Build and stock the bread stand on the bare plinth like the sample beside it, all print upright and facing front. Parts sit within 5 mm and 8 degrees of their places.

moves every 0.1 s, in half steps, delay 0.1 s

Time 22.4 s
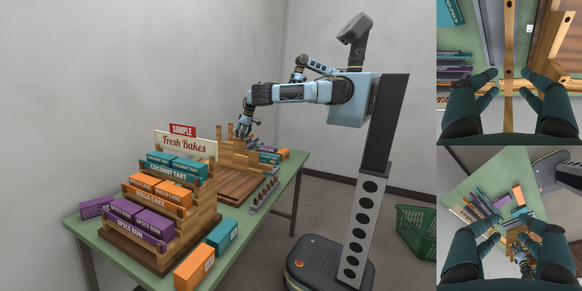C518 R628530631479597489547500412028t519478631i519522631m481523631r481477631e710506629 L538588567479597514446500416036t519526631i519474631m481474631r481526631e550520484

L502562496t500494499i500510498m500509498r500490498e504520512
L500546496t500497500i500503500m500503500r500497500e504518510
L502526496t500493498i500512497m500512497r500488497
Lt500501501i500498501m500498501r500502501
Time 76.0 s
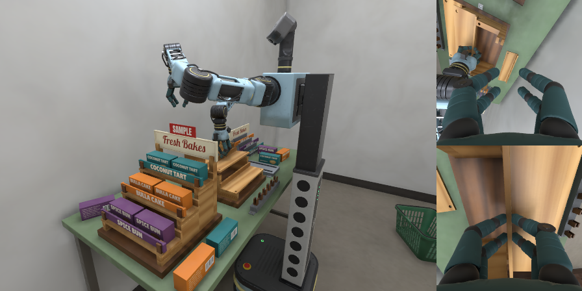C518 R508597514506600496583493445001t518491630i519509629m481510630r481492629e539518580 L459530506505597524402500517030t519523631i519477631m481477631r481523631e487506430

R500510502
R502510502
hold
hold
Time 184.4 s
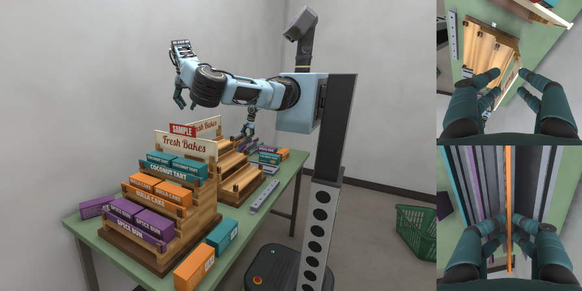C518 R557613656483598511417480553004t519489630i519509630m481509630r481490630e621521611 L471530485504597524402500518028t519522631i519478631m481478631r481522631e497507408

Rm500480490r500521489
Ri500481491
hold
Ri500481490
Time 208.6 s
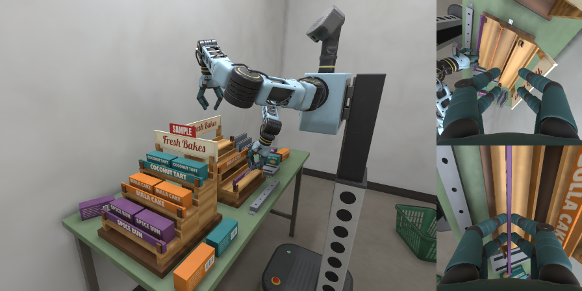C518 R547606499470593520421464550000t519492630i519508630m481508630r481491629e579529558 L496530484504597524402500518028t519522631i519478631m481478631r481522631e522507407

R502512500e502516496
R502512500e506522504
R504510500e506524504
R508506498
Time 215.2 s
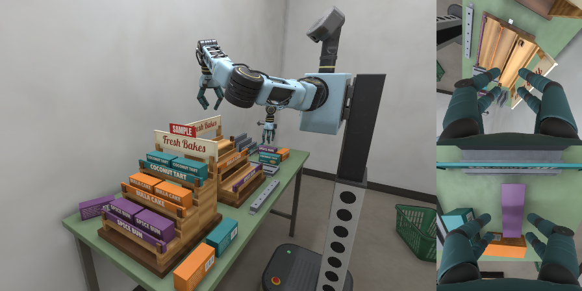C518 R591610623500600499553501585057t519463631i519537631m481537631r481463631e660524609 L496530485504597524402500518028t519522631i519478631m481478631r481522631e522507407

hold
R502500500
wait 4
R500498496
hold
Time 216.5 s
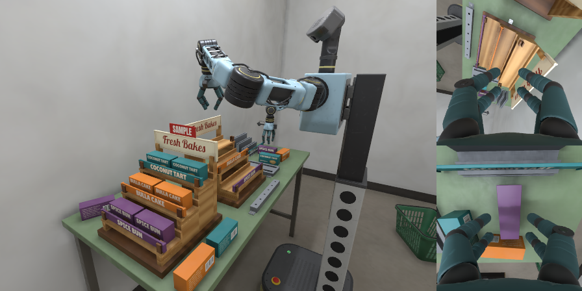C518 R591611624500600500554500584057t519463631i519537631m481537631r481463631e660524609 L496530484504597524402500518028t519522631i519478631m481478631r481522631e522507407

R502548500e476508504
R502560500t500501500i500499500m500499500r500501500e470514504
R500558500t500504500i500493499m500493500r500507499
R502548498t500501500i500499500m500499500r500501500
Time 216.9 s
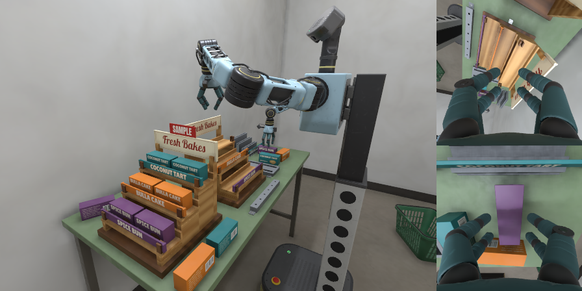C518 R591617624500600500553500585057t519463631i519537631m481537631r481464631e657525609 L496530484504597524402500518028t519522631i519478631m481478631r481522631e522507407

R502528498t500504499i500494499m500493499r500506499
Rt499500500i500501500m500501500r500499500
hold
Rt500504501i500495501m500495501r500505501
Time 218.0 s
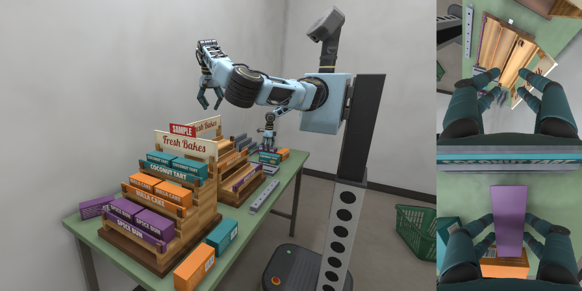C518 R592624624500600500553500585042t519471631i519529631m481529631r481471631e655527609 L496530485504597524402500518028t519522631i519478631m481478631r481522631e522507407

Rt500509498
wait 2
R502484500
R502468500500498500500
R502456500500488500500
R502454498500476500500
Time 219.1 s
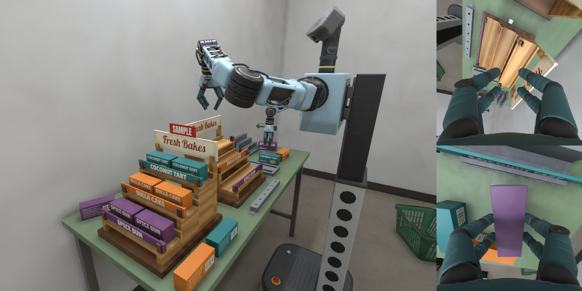C518 R591613625500600500531500595042t519471631i519529631m481529631r481471631e658524609 L496530484504597524402500518028t519522631i519478631m481478631r481522631e522507407

R500482502500416500500
R500498502500414500500
R500510502500412500500
R500514502500412500500
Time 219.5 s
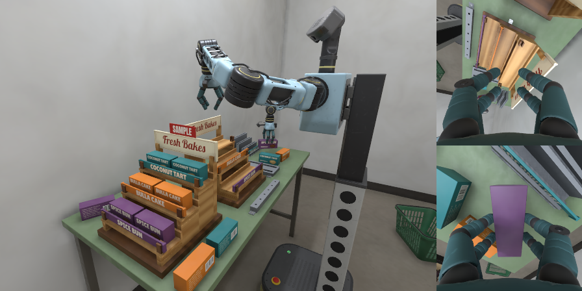C518 R591611625500600500484500599042t519471631i519529631m481529631r481471631e659523609 L496530484504597524402500518028t519522631i519478631m481478631r481522631e522507407

R500516502500412500500
R500518500500414500500e482502504
R500520500500420500500
R500520500500430500500
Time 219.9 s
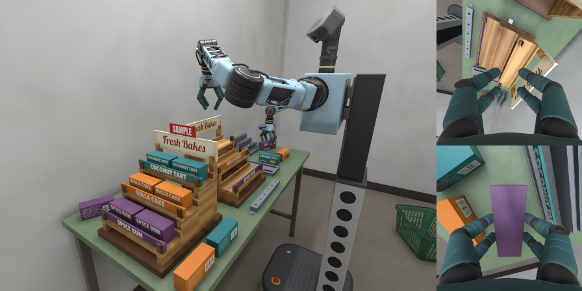C518 R591614625500600500439500579042t519471631i519529631m481529631r481471631e658524609 L496530485504597524402500518028t519522631i519478631m481478631r481522631e522507407

R500522500500444500500
R500524498500458500500
R502518498
hold
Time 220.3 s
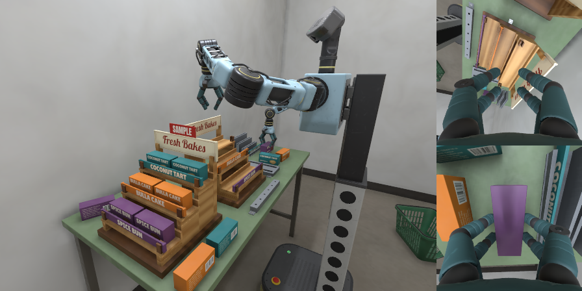C518 R591618626500600500418500557042t519471631i519529631m481529631r481471631e656525609 L496530485504597524402500518028t519522631i519478631m481478631r481522631e522507407

hold
hold
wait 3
R500500500500498500500
R500504500
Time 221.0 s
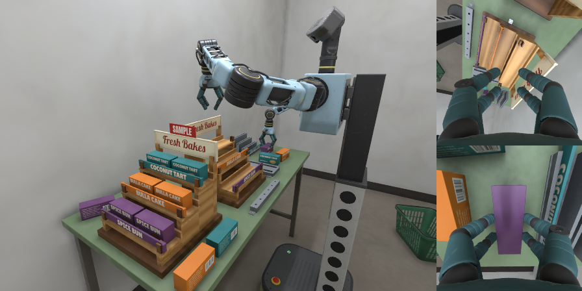C518 R591619626500600500416500555042t519471631i519529631m481529631r481471631e656526609 L496530484504597524402500518028t519522631i519478631m481478631r481522631e522507407

R500506500
R500508500
R500508500502498500500
R500510500
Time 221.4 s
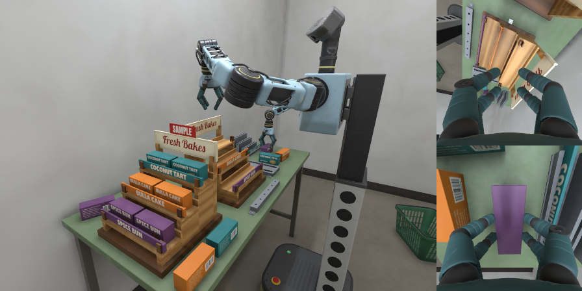C518 R591620626500600500416500554042t519471631i519529631m481529631r481471631e655526609 L496530485504597524402500518028t519522631i519478631m481478631r481522631e522507407

R500510498
R500510498
R502510498
R502512498
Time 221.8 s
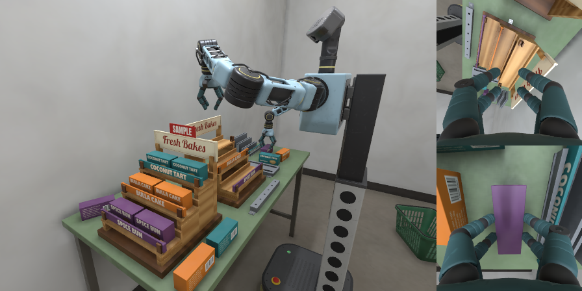C518 R590622626500600500415500553042t519471631i519529631m481529631r481471631e654527609 L496530484504597524402500518028t519522631i519478631m481478631r481522631e522507407

R502510498
R502498500
hold
R502498500
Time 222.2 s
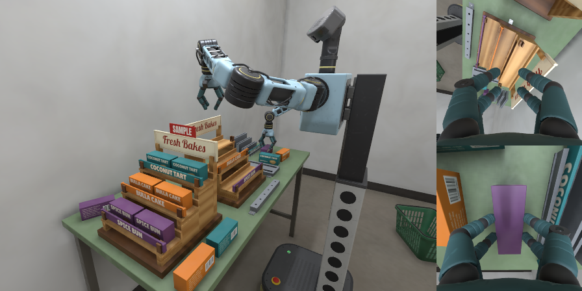C518 R590622626500600501415500553041t519471630i519529631m481529631r481471631e654527609 L496530484504597524402500518028t519522631i519478631m481478631r481522631e522507407

hold
hold
hold
Rt500507499i500487497m500487497r500513497
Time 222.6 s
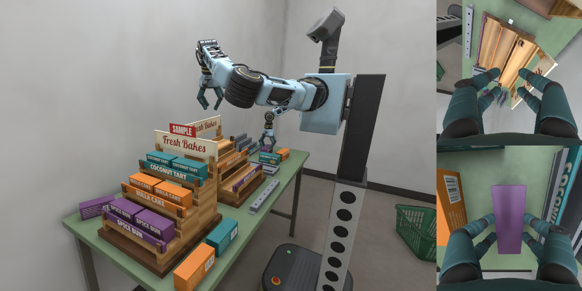C518 R591622626500600500415500553041t519471630i519529631m481529631r481471631e654527609 L496530484504597524402500518028t519522631i519478631m481478631r481522631e522507407

Rt500503500i500495499m500495499r500505499
R500500498t500499500i500501500m500501500r500499500
Rt500497500i500503500m500503500r500497500
Rt500496500i500505500m500505500r500496500
Rt500493500i500507500m500507500r500493500
hold
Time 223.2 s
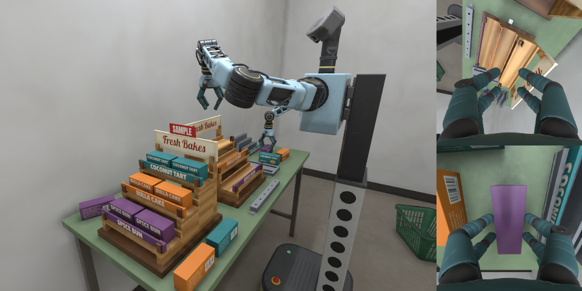C518 R590622626500600500415500553049t519467631i519532631m481532631r481468631e654527609 L496530484504597524402500518028t519522631i519478631m481478631r481522631e522507407

Rt500497500i500504500m500504500r500496500
hold
R502486500
R502470500t500504500i500496500m500496500r500504500
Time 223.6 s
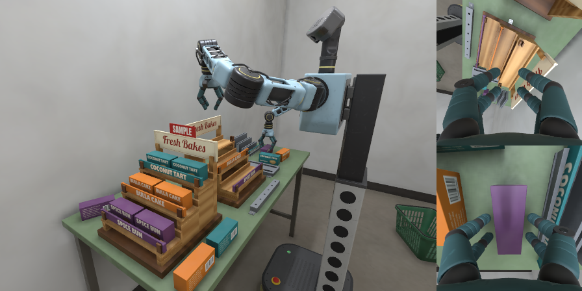C518 R590622626500600500415500553058t519463631i519537631m481537631r481463631e654527609 L496530484504597524402500518028t519522631i519478631m481478631r481522631e522507407

R502454498t500512500i500488500m500488500r500512500
R500446498500500502500t500512500r500512500
R490452510502500504500t500512500i500488500m500488500r500512500
R476464524504500508500t500511500i500488500m500488500r500512500
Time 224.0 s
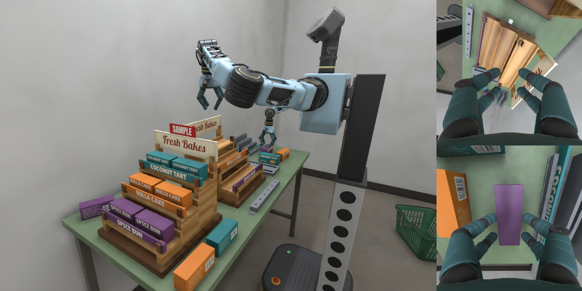C518 R590615626500600501415499553038t519474631i519528631m481528631r481472631e656525609 L496530484504597524402500518028t519522631i519478631m481478631r481522631e522507407

R458480546506500512500t500502499i500496499m500496499r500504499
R442492564508502514500t500502500i500498500m500498500r500502500
R438500574510502516500t500501500i500499500m500499500r500502500
R444504574510502516500t500506499i500493498m500493498r500508498
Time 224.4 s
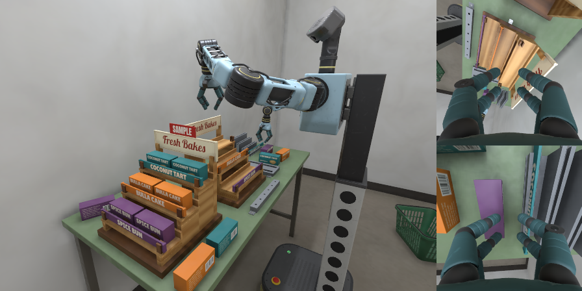C518 R583612634494600504416493554026t519479631i519521631m481521631r481479631e654525610 L496530484504597524402500518028t519522631i519478631m481478631r481522631e522507407

R460512558510500514500t500504500i500496500m500496500r500504500
R476516538508500510500t500501500i500498500m500498500
R488516520506500506500t500503500i500494499m500494499r500506499
R494510508504500504500t500499500i500500501m500500501r500500501
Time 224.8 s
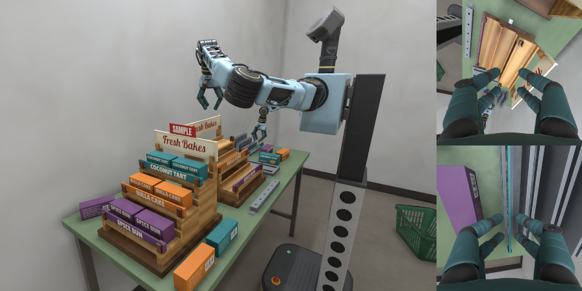C518 R576614643487599508417485553018t519483630i519517630m481517630r481483631e648527610 L496530485504597524402500518028t519522631i519478631m481478631r481522631e522507407

R498506502t500504499i500495498m500495498r500506498
Rt500499501i500502501m500502501r500498501
hold
hold
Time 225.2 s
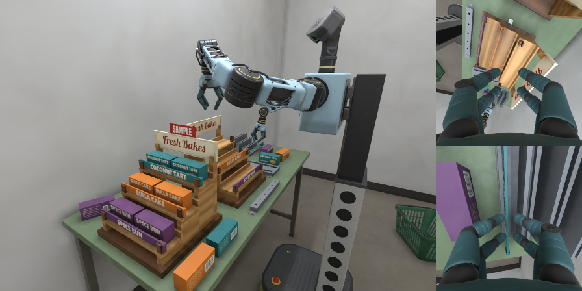C518 R576615644486599509417483553014t519485630i519515630m481515630r481486630e647528610 L496530484504597524402500518028t519522631i519478631m481478631r481522631e522507407

hold
R502512500
R502526500500500502500r500499500
R500546500e476514498
R498558500t500501500i500499500m500499500r500501500
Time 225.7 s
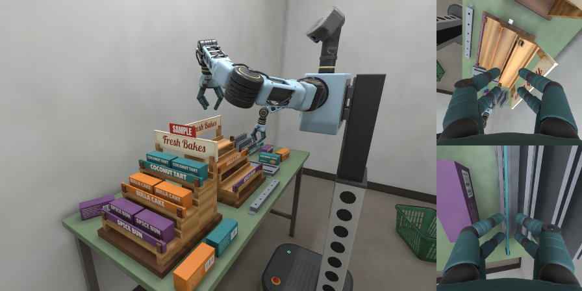C518 R576617644486599509417483553017t519484631i519517631m481517631r481484631e646529610 L496530484504597524402500518028t519522631i519478631m481478631r481522631e522507407

R498556502t500505498i500494498m500494498r500507498
R500546500t500503500i500497500m500497500r500503500
R500528500t500506498i500492497m500492497r500508497
Rt500499501i500502501m500501501r500499501
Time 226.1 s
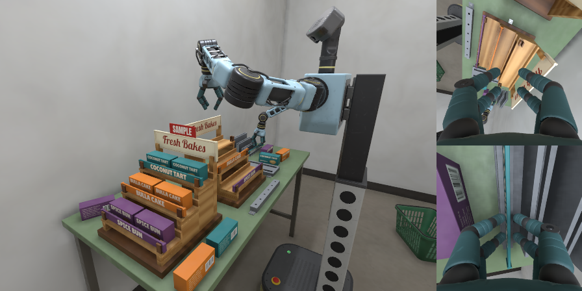C518 R575627644485598509417483553010t519487630i519513630m481513630r481488630e641533609 L496530485504597524402500518028t519522631i519478631m481478631r481522631e522507407

Rt500499501i500501501m500501501
Rt500502501i500499502m500499502r500502502
Rt500504500m500497501r500503501
Rt500505500i500496500m500496500r500505500
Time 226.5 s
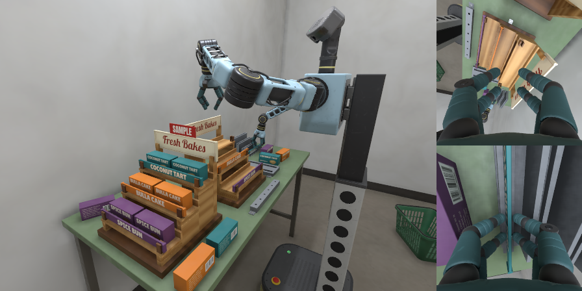C518 R575628644485598509417482553010t519487631i519513631m481513631r481488631e641533609 L496530484504597524402500518028t519522631i519478631m481478631r481522631e522507407

Rt500505500i500495500m500495500r500506500
Rt500501500i500499500m500499500r500502500
Rt500506497i500490496m500490496r500510496
Rt500511494i500481490m500481490r500518490
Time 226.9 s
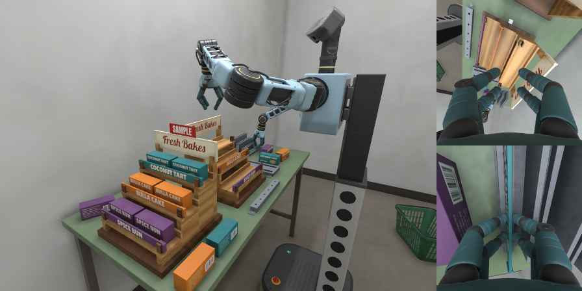C518 R575628644485598509417482553003t519491632i519511632m481511632r481491632e641533609 L496530484504597524402500518028t519522631i519478631m481478631r481522631e522507407

Rt500515491i500476486m500475485r500524485
Rm500476486
Rt500514493m500477487
Ri500478488r500523487
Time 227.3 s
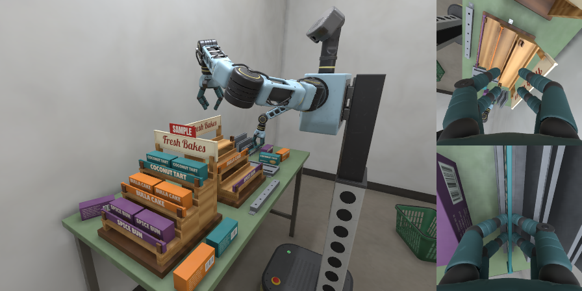C518 R575628644485598509417483553000t519492630i519509631m481509631r481492631e641533609 L496530484504597524402500518028t519522631i519478631m481478631r481522631e522507407

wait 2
R502482498
R502462498
R502432498
R500406496
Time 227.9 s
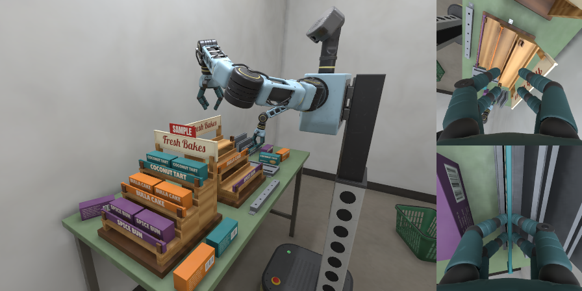C518 R575625644485598509417482553000t519492630i519508630m481509631r481492631e642532609 L496530485504597524402500518028t519522631i519478631m481478631r481522631e522507407

R496378488502500502500
R492358478
R484348462502500504500
R474348446502500504500e528454502
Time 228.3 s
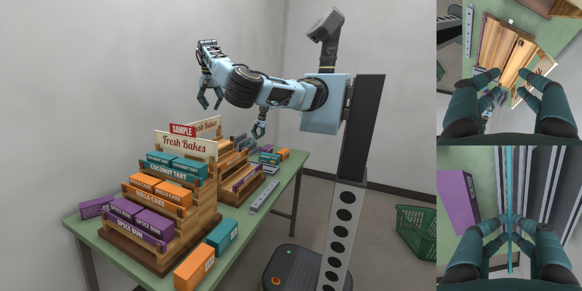C518 R574605642484598510417481553000t519492630i519508630m481509631r481492631e649525610 L496530484504597524402500518028t519522631i519478631m481478631r481522631e522507407

R462360424502500504500
R452374406502500504500
R441394388502500504500
R433412376502500504500
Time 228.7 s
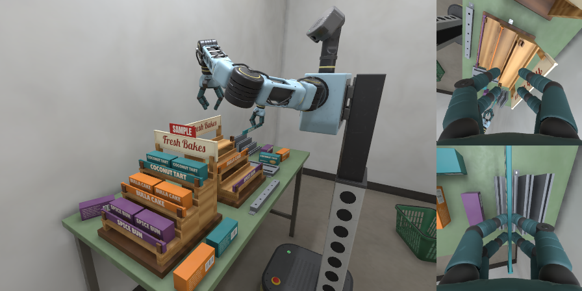C518 R568583631481597512418478553000t519492630i519508630m481509631r481492631e653519610 L496530484504597524402500518028t519522631i519478631m481478631r481522631e522507407

R427432366502500504500
R425448360502500504500e422484502 Le498500504
R423460354502500504500e410484498
R423468352502500504500e398486492
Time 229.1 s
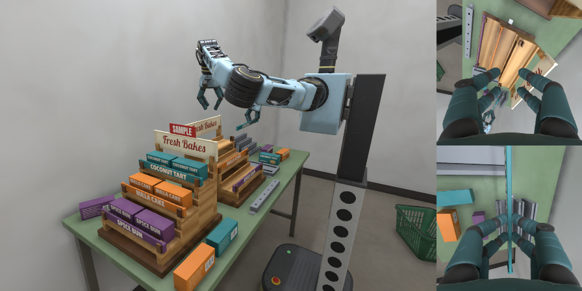C518 R556572609479597514419475552000t519492630i519508630m481509631r481492631e645517611 L496530484504597524402500518028t519522631i519478631m481478631r481522631e522507407

R423474352502500504500e390488484
R423478352502500506500e382490475
R425484352e380488465
R425488350500500506500
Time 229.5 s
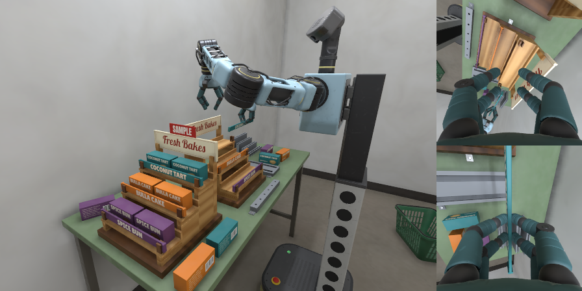C518 R543568586477596516419472552000t519492630i519508630m481509631r481492631e628514609 L496530484504597524402500518028t519522631i519478631m481478631r481522631e522507407

R425490352502500506500
R425490350
R425490352502500506500
R425490350e388492405
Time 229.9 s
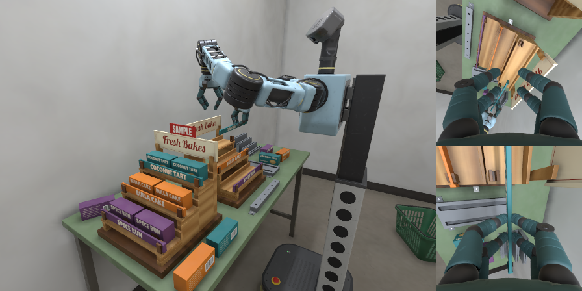C518 R530567562475595517420470552000t519492630i519508630m481509631r481492631e607513600 L496530484504597524402500518028t519522631i519478631m481478631r481522631e522508408

R425492352500500506500
R425496354502500506500
R431508364
R441520382500498506500
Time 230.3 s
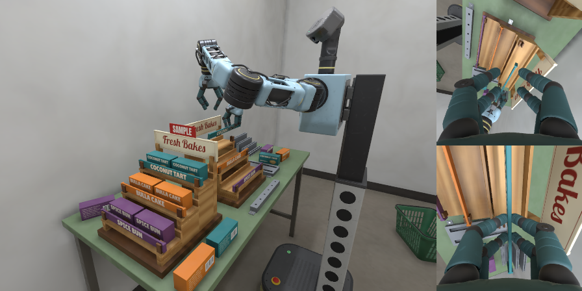C518 R517566538474595518421468552000t519492630i519508630m481509631r481492631e589512583 L496530484504597524402500518028t519522631i519478631m481478631r481522631e522508408

R458532414
R474538446
R488530474
R496516492500500502500
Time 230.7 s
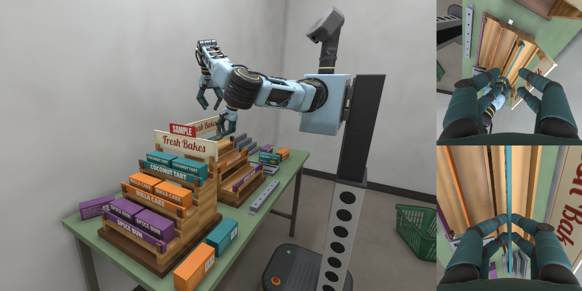C518 R510571524472594518421467552000t519492630i519508630m481509631r481492631e580515568 L496530484504597524402500518028t519522631i519478631m481478631r481522631e522508408

hold
hold
hold
hold
hold
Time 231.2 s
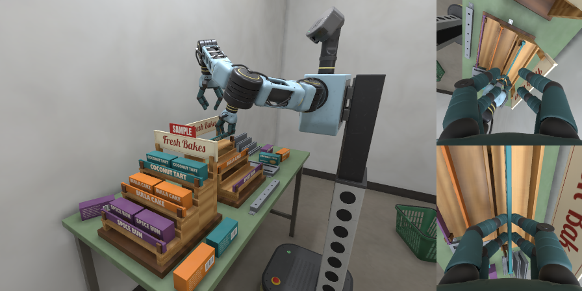C518 R509572523472594518421466552000t519492630i519508630m481509631r481492631e580516567 L496530484504597524402500518028t519522631i519478631m481478631r481522631e522508408

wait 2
R504500502
hold
R506500502
R504498502
R504498502
hold
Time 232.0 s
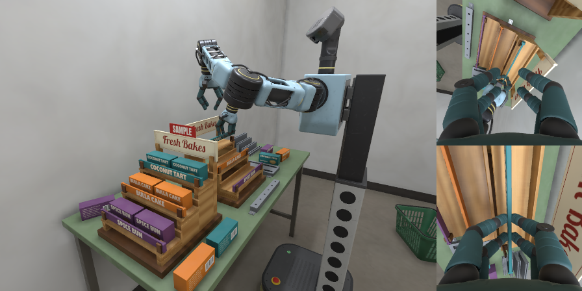C518 R509572523471594518421466552000t519492630i519508630m481509631r481492631e580516567 L496530484504597524402500518028t519522631i519478631m481478631r481522631e522508408

hold
R504500502
R506504504
R506508506
R506510508498498500500
R506510508
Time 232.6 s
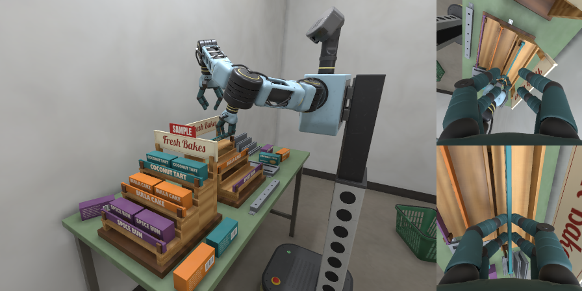C518 R510573524471594518421466552000t519492630i519508630m481509631r481492631e580517568 L496530484504597524402500518028t519522631i519478631m481478631r481522631e522508408

R506510506e498500500
R504510504
R504510502
R504510500
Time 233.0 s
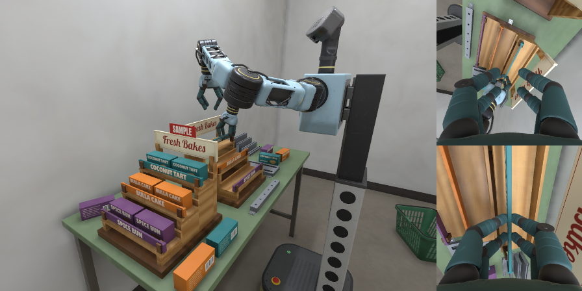C518 R510575525471594517421467551000t519492630i519508630m481509631r481492631e581517569 L496530484504597524402500518028t519522631i519478631m481478631r481522631e522507408

R508506498t500513494r500524486
R510502496
R512502494
R510502496498500494500
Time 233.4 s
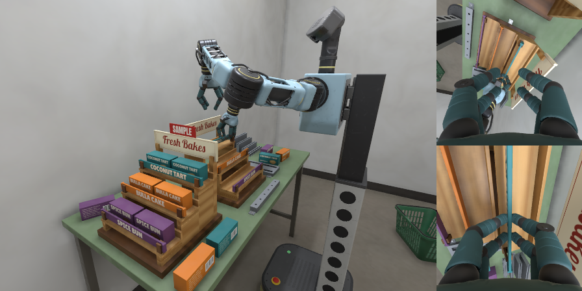C518 R511576524471594517421466551000t519492630i519509630m481509631r481492631e581517569 L496530484504597524402500518028t519522631i519478631m481478631r481522631e522507407

R506502498494500488500
R502500502492500482500
R500500502488500480500
R498500502488502478500
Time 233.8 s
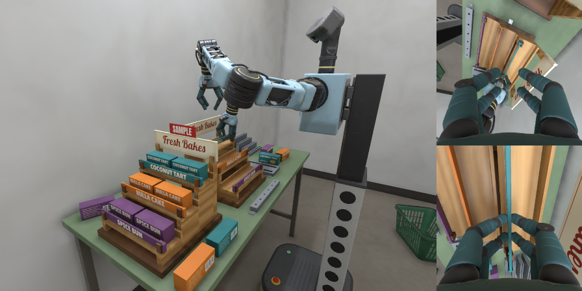C518 R511576524478597513419475552000t519492630i519508630m481509631r481493631e580518568 L496530484504597524402500518028t519522631i519478631m481478631r481522631e522507407

R498500502488502478500
R498500504488500478500
R498498504486500480500
R498500504488500480500
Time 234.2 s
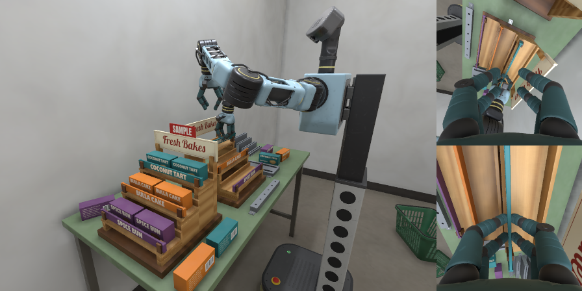C518 R510576524489599507417487554000t519492630i519508630m481509631r481493631e579519566 L496530484504597524402500518028t519522631i519478631m481478631r481522631e522507407

R496504504488500480500
R498508504490500482500
R498512504
R500514504
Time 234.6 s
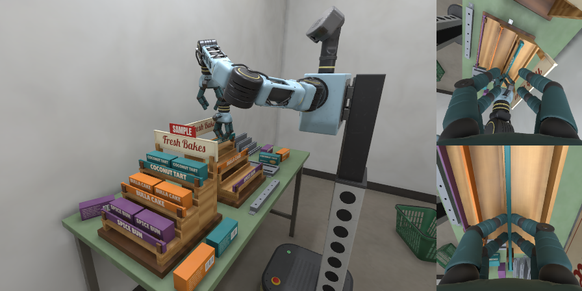C518 R509577525499600499416500554000t519492630i519508630m481509631r481492631e578521561 L496530484504597524402500518028t519522631i519478631m481478631r481522631e522507407

R502516502
R502516502i500480489
R502516502
R502520502
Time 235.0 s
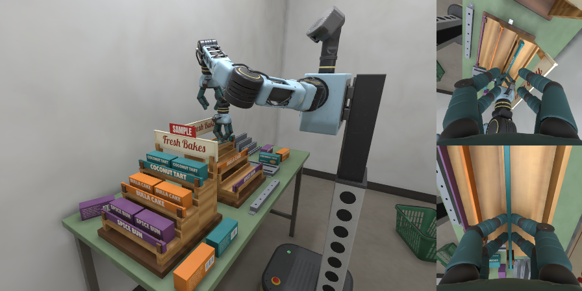C518 R509578525500600498416501554000t519492630i519508630m481509631r481493631e578522560 L496529484504597524402500518028t519522631i519478631m481478631r481522631e522507407

hold
Rt500514493i500479488r500522487
hold
hold
hold
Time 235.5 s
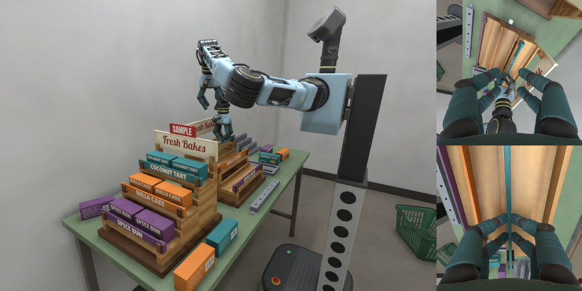C518 R509579525500600499416501554000t519492630i519508630m481509631r481493631e578522559 L496530484504597524402500518028t519522631i519478631m481478631r481522631e522507408

R500516502
R500514502
R498512502
R498510502
R498508502
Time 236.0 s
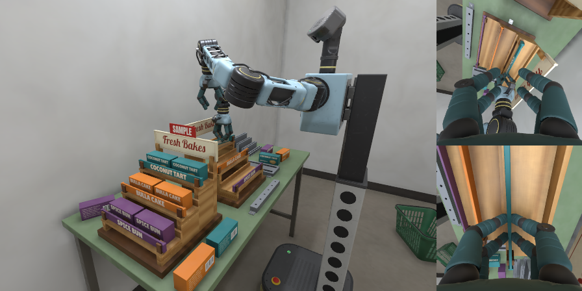C518 R509579525500600499416501554000t518492630i519508630m481509631r481493630e578522559 L496530484504597524402500518028t519522631i519478631m481478631r481522631e522507408

R498506502
R496504502
R496502502
R500500500
